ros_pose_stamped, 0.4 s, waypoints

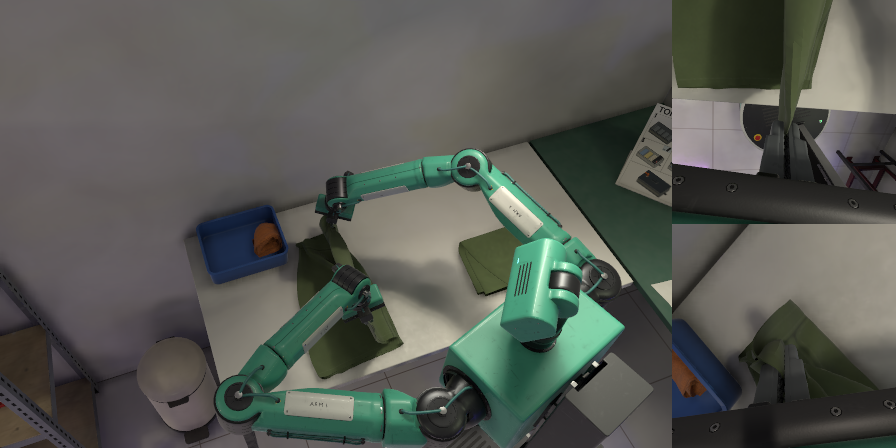R 772 -22 139, 27 -9 -96, -75 -64 -16, 3. L 409 145 224, -8 -22 -97, -32 -92 23, 3. Base. Camera -135 666 1650, 47 -36 -80, -62 -78 -1
right_pose: {position: {x: 0.7718, y: -0.0219, z: 0.1392}, orientation: {x: -0.895, y: 0.422, z: -0.143, w: 0.020}}
right_gripper: {position: 0.0033}
left_pose: {position: {x: 0.4085, y: 0.1450, z: 0.2239}, orientation: {x: 0.979, y: -0.165, z: -0.019, w: 0.116}}
left_gripper: {position: 0.0026}
base: {forward: 0.0000, left: 0.0000, turn_left: 0.000}

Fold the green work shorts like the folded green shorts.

right_pose: {position: {x: 0.7776, y: -0.0034, z: 0.1278}, orientation: {x: -0.842, y: 0.515, z: -0.157, w: 0.037}}
right_gripper: {position: 0.0023}
left_pose: {position: {x: 0.4200, y: 0.1785, z: 0.2003}, orientation: {x: 0.975, y: -0.165, z: -0.025, w: 0.146}}
left_gripper: {position: 0.0000}
base: {forward: 0.0000, left: -0.0002, turn_left: 0.000}
